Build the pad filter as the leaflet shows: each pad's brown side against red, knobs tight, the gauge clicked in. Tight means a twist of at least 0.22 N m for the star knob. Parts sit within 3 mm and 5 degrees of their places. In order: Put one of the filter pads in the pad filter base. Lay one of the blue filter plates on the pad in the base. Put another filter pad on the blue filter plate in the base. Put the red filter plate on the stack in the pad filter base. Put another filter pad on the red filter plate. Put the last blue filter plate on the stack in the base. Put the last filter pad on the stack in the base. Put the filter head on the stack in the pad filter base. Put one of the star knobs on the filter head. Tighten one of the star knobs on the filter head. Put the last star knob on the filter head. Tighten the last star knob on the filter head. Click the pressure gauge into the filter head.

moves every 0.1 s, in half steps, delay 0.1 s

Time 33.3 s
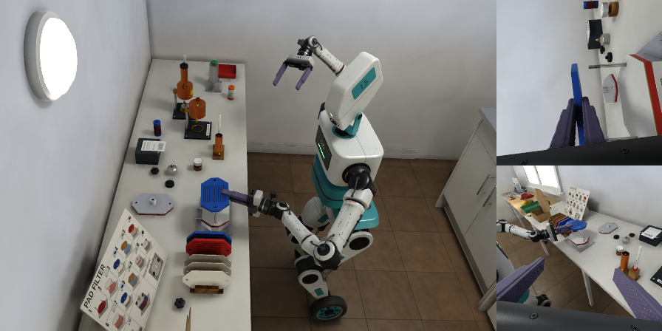C543 R567795708455549426427528563128e657806744 L500855582407501537503600503012e601837495

L506510505
hold
hold
hold
L500498500499500502500
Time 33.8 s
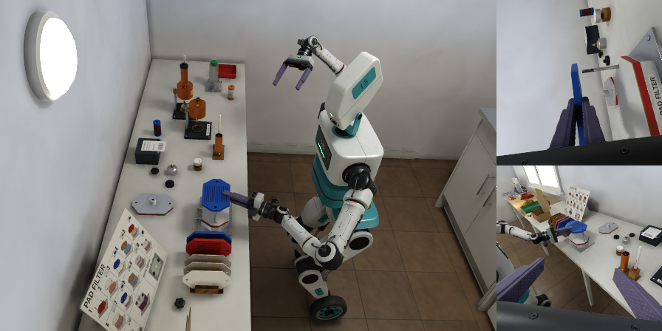C543 R567795708455549426428528563128e657806744 L501856583408500539501600500012e602838494

L500496500
hold
L500496500502500501500
hold
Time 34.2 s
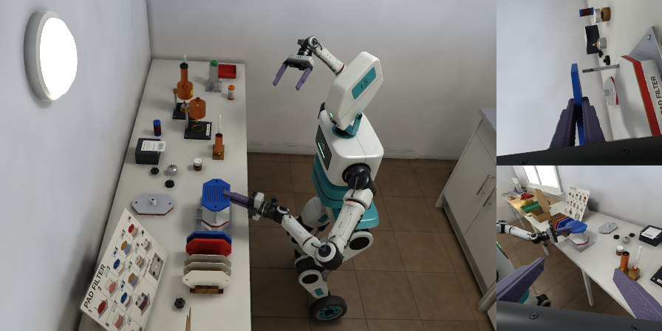C543 R567795708455549426428528563128e657806744 L501856583408500539500600500012e602838494

hold
L500508503
L500518503499498502500
L499524502
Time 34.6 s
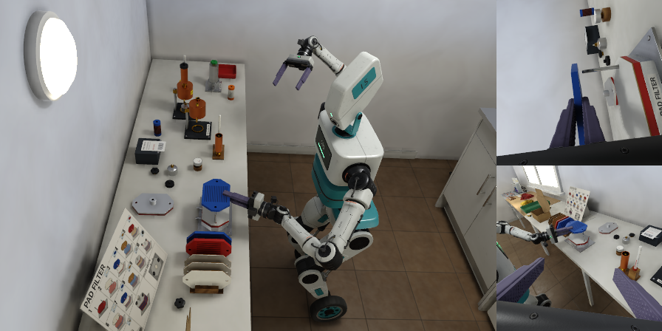C543 R567795708455549426428528563128e657806744 L501858583408500538500600500012e602839495

L500528500501500498500
L500534500501500493500
L500542500499500492500
L500544500501500490500
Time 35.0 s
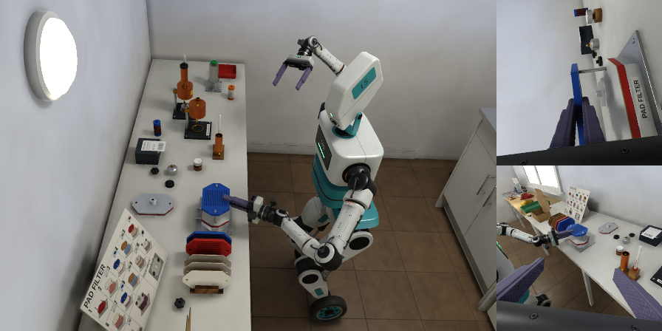C543 R567795708455549426428528563128e657806744 L501865583408504538504600500012e602842496

L500546500501500490500e495502503
L500542500501500490500e493502505
L500534500499500492500
L500520500500500494500
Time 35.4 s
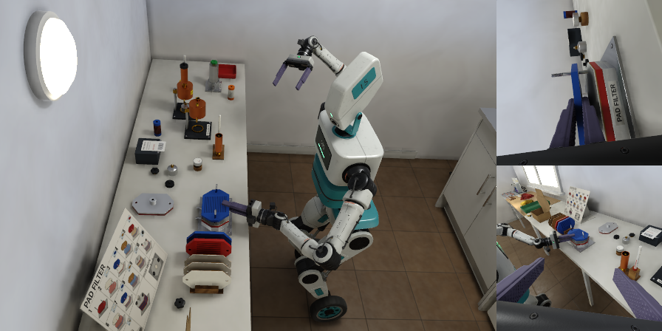C543 R568795708455549426428528563128e657806744 L501875583408511538512599500012e601843497

hold
hold
hold
L500498500500500500510
L500498500500500500506
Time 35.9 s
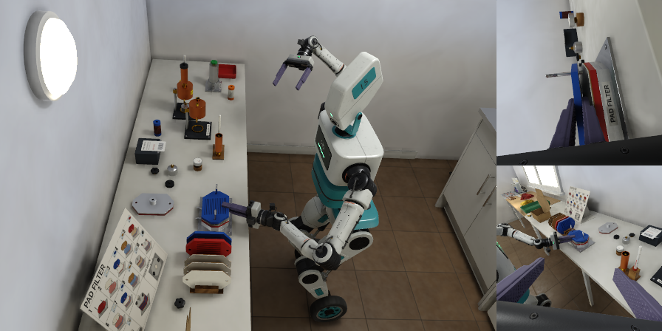C543 R567795708455549426428528563128e657806744 L501876583408512538513599500012e601843497

hold
hold
hold
L500502500
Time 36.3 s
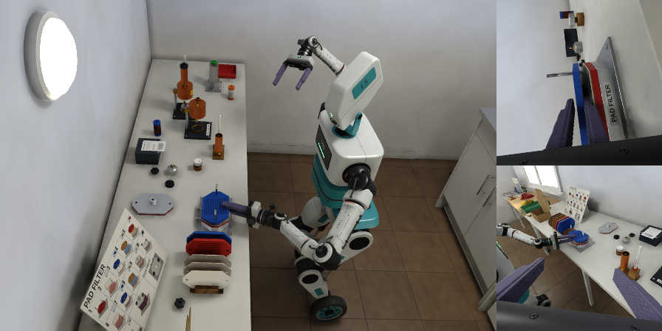C543 R568795708455549426428528563128e657806744 L501875583408512538513599500018e601843497

L512500495
L532498487
L546496479
L552492476503498500500
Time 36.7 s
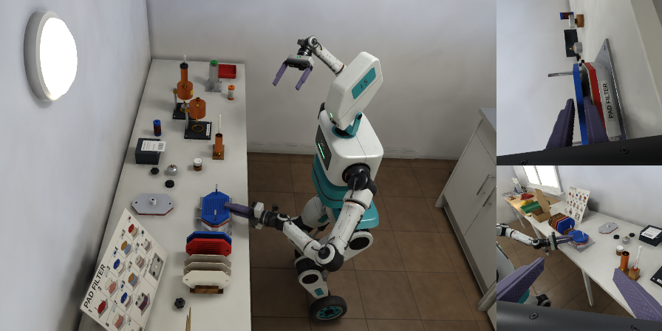C543 R567795708455549426428528563128e657806744 L507875580408512538513599500018e606842494

L536484476509494495500
L510480479519488490500
L490478481524484487500
L485478480527482483500
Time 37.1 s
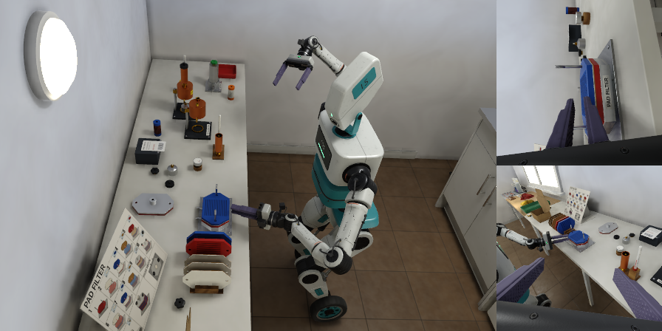C543 R568795708455549426428528563128e657806744 L510871576406514532519597514018e610840491

L485476480528482482500
L485476480527480483500
L485478480527480483500e484486500
L485478480528482482500
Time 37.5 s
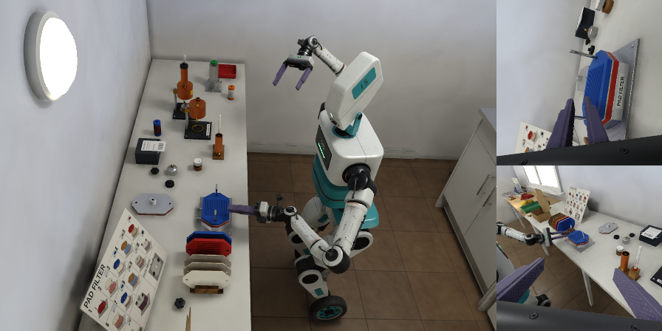C543 R568795708455549426428528563128e657806744 L507866571405521522528589537018e607838491

L487478478528482482500
L487478476527480483500
L487478476527480483503
L486480473525480482500
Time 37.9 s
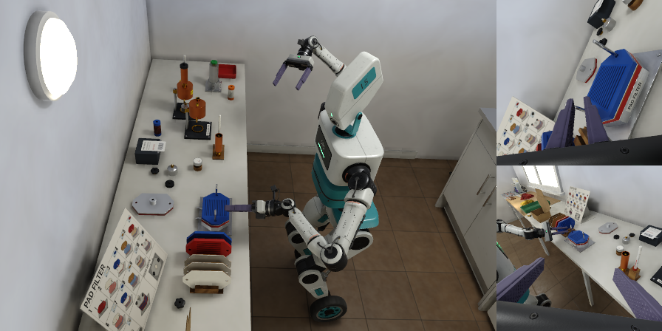C543 R568795708455549426428528563128e657806744 L504861565406531513532572562018e605835491

L486482467524478484500
L486484464524478484500
L485484462524478484500
L487484460524478484500
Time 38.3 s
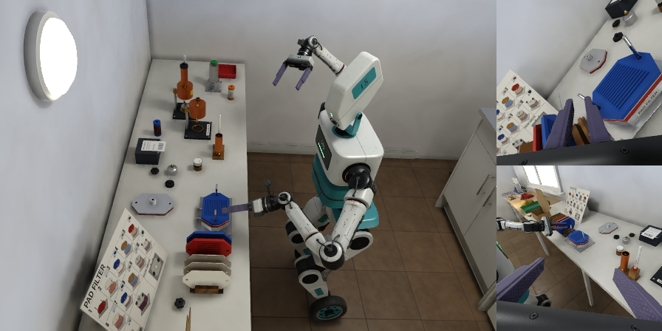C543 R568795708455549426428528563128e657806744 L501857558408540505529557577021e603832491

L487484460524478481500
L488484458524476481500
L488486456521476481500
L489490451521478478500e490472497
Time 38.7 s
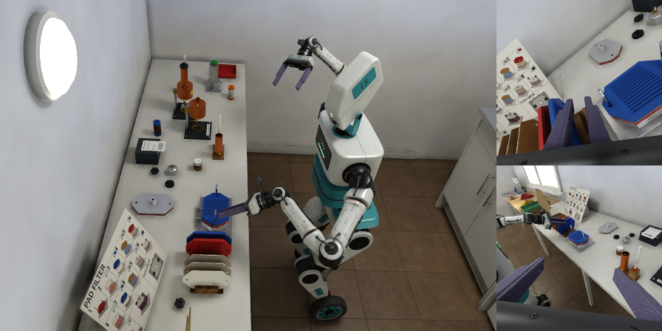C543 R568795708455549426428528563128e657806744 L498854549415552497521539590021e601828491

L489490444519478477500
L490492437519478477500
L492494435518478476500
L493496431516480474500
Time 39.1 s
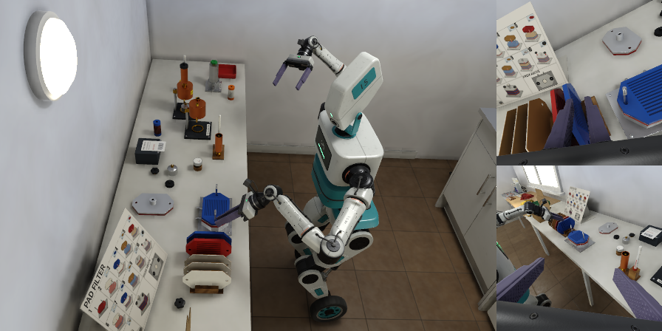C543 R568795708455549426428528563128e657806744 L496852534428569493509520598021e599822490

L494498430516482472500
L496502421517484470500
L497504417516486469500
L495506412513488469500
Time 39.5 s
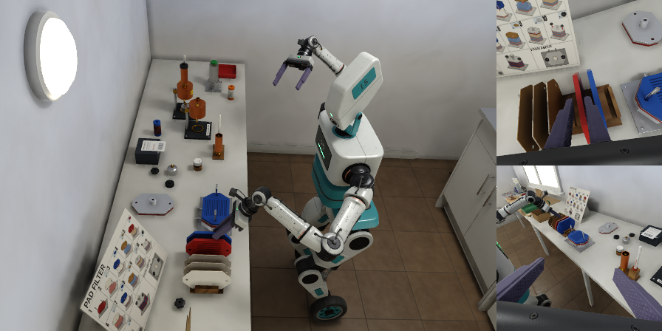C543 R568795708455549426428528563128e657806744 L495853516447585495501506600021e597818491

L496508424512492473500
L498506441510494479500
L499502460506496487500
hold
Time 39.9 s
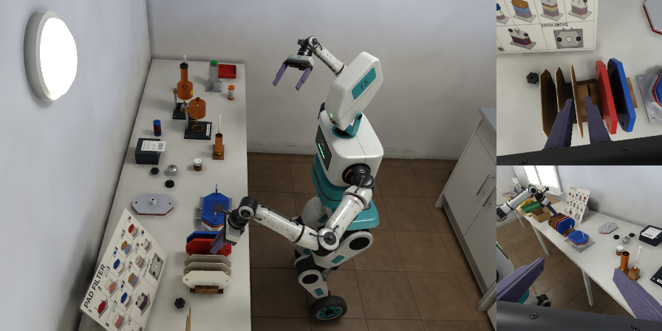C543 R567795708455549426428528563128e657806744 L495854505460591500498500600021e592816493

L501500496
hold
hold
hold
hold
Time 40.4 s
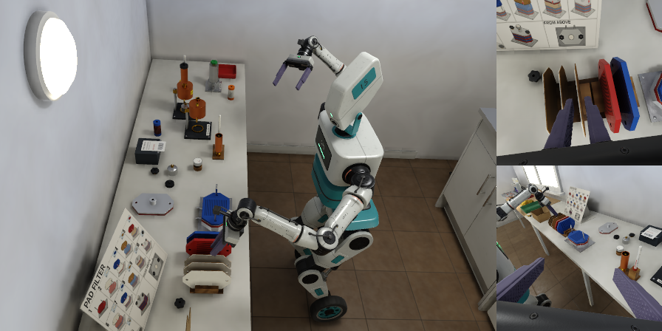C543 R568795708455549426428528563128e657806744 L495854505459591499498500600021e593816493

L500502500
L500504500
hold
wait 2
L493514499
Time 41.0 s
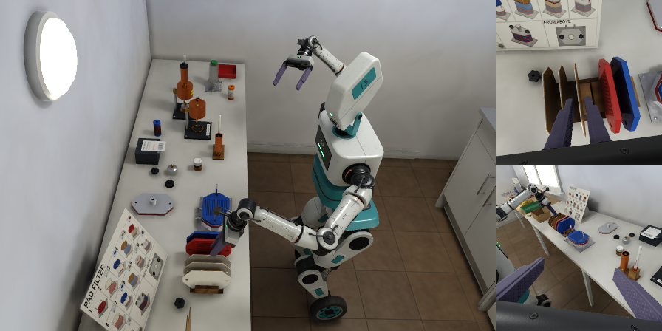C543 R568795708455549426428528563128e657806744 L495854505459591499498500600021e593816493

L486532498
L480544499e488506508
L477548499
L480540499500500500500
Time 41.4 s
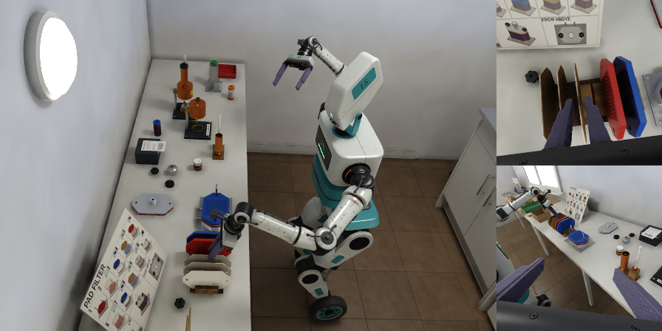C543 R567795708455549426427528563128e657806744 L491861504460591499498500600021e591818495

L484534500
L492518501
hold
hold
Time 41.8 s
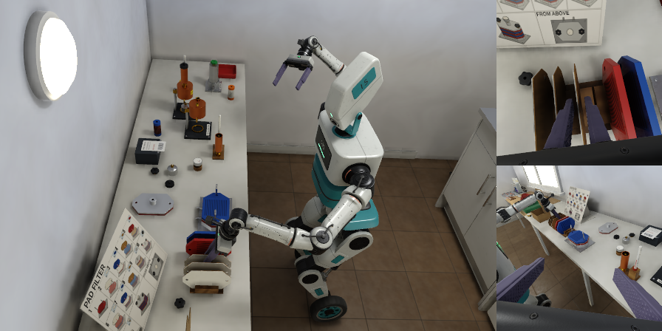C543 R567795708455549426428528563128e657806744 L489867504460592499498500600021e589819497

L501498498500500500479
hold
hold
hold
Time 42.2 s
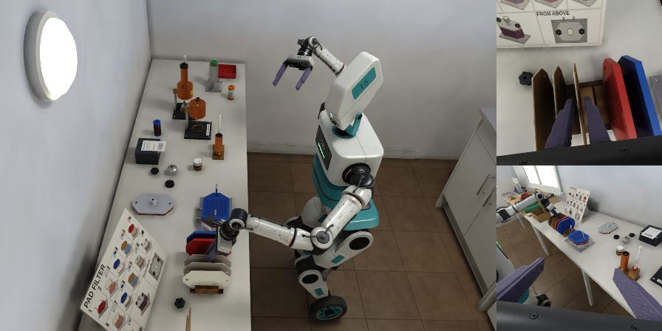C543 R568795708455549426428528563128e657806744 L489867504460592499498500600003e589819496

L500496500
L506476500
L513448500
L520422501
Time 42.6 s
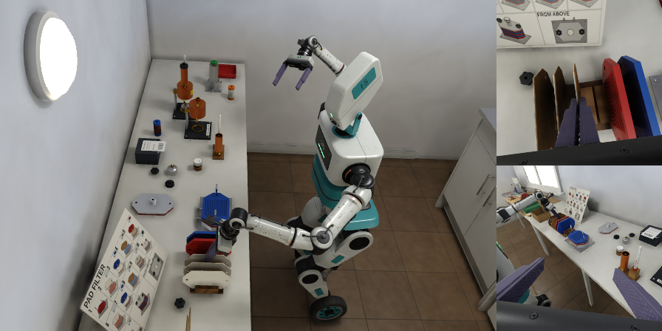C543 R567795708455549426428528563128e657806744 L490863504460592499498500600003e590817496

L524404502
L527398502
L525400508502498501500
L512418539507498511500
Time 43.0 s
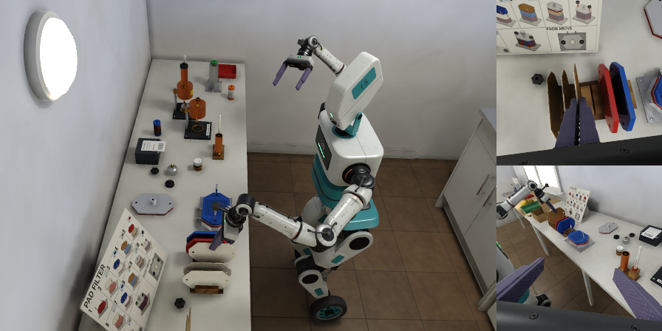C543 R568795708455549426428528563128e657806744 L496840505459591499497500600003e591810494

L498438571510496522500e509492492
L488460592512494529500e513504490
L481472597514494533500
L482484590516492531500
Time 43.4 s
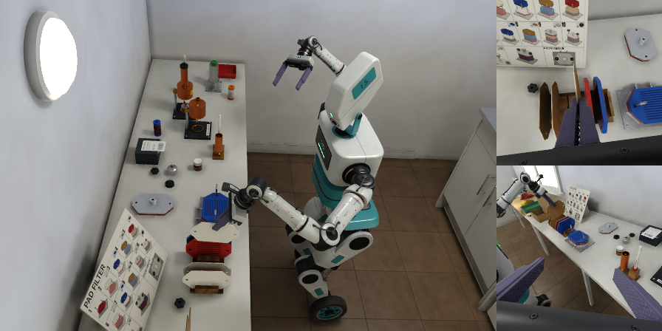C543 R568795708455549426427528563128e657806744 L494830523441581504494491599003e593811492

L484490581516488531500
L488494571516486531500
L491496560517486530500
L495500553518484528500
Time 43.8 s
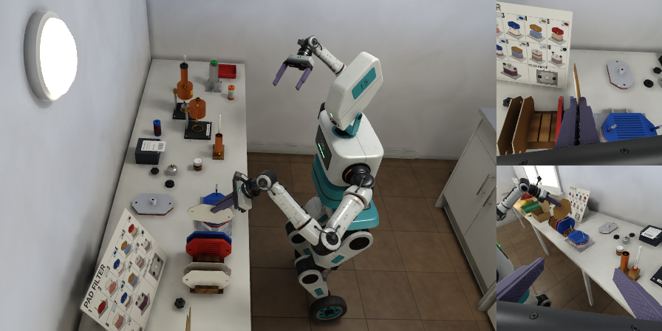C543 R568795708455549426427528563128e657806744 L491828539424564506488477597003e595817492

L496504549519482527500
L500506544519480524500
L502508541520480522500
L503510539522478521500
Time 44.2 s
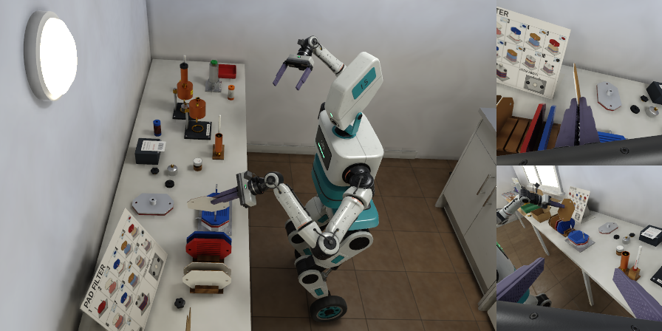C543 R568795708455549426427528563128e657806744 L491829548413550502481463591003e594825494

L505512538522478521500
L504512535523480522500
L507514532525480521500e488544529
L508518531526480519500e487544534
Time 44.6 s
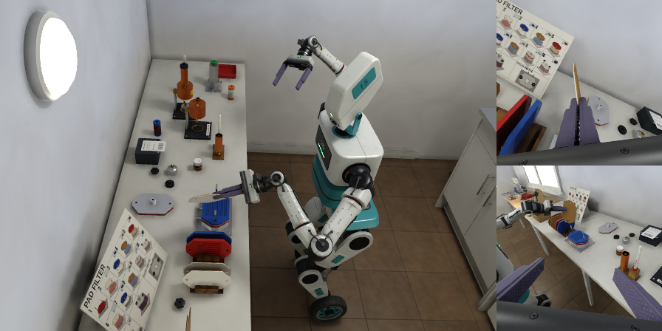C543 R568795708455549426428528563128e657806744 L492832557406534495474442577003e591835500

L508520531526480519500
L508522528526480519500
L509520526526480519500
L511522527524480518500
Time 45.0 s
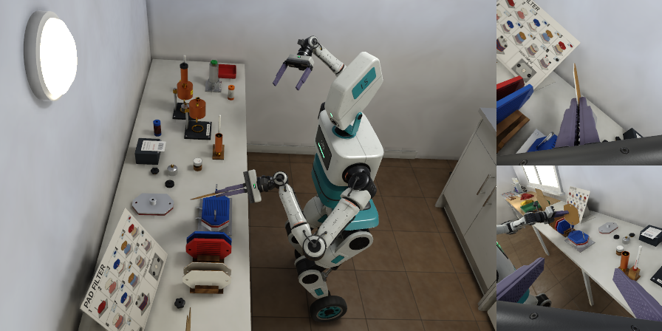C543 R568795708455549426428528563128e657806744 L494836563404524487473426562003e589846509

L511524527524482518500
L509528526526482519500e501546548
L509530526527482520500e503544549
L511532527527484520500e507544550
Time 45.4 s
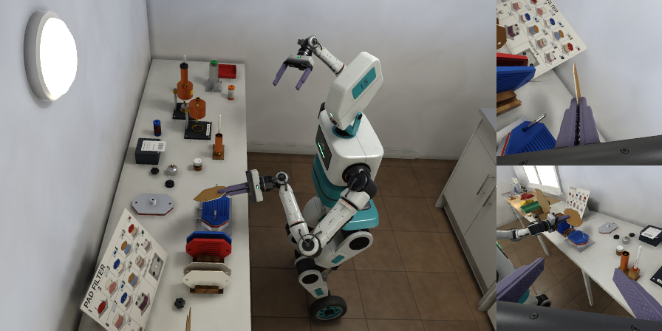C543 R568795708455550426428528563128e657806744 L496842570404512476479411539003e589857520

L512534526526484519500e510542550
L511536525526484519500e512538552
L511536525529486519500e513536553
L511536525529486519500
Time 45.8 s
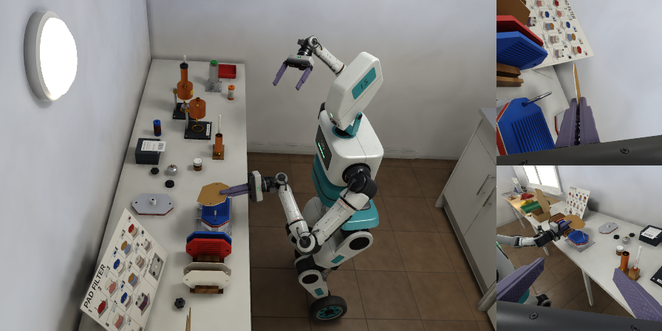C543 R568795708455550426428528563128e657806744 L499849575406505467488403521003e592866532

L511534525526486519500e519534558
L509528521520488514500e522530552
L507520514515492510500e519522540
L503510505e512512520
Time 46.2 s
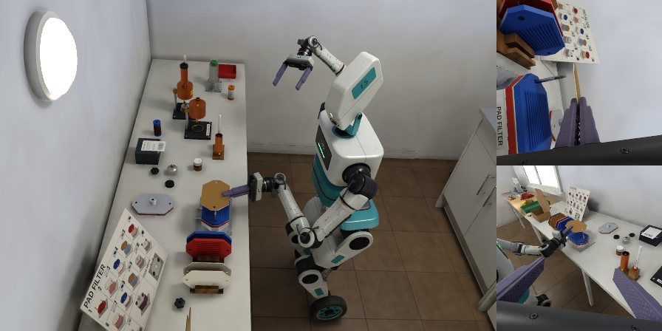C543 R568795708455549426428528563128e657806744 L501856579409500459499400502003e596872543

Le503504505
L500500500500500500500
L500500500
L500502500
L500508500
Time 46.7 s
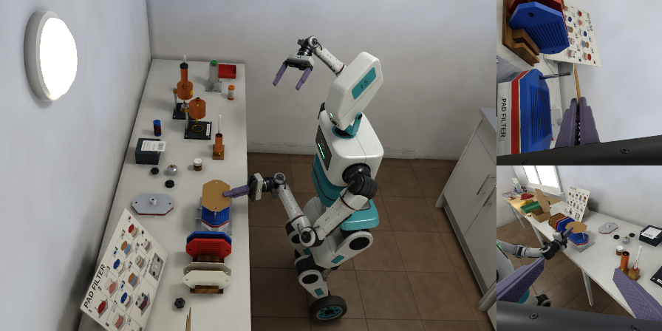C543 R568795708455549426428528563128e657806744 L501857580409500458500400500003e597873543

L502516501
L502522501
L500526500500498497500
L498530499501498493500
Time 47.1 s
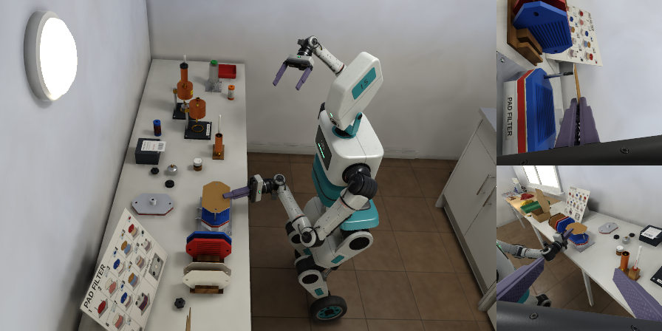C543 R568795708455549426428528563128e657806744 L501861580409500458500400500003e598874544

L499534502502500488500
L499536502502502486500e503500500
L500536500500500484500
L500534500499500486500
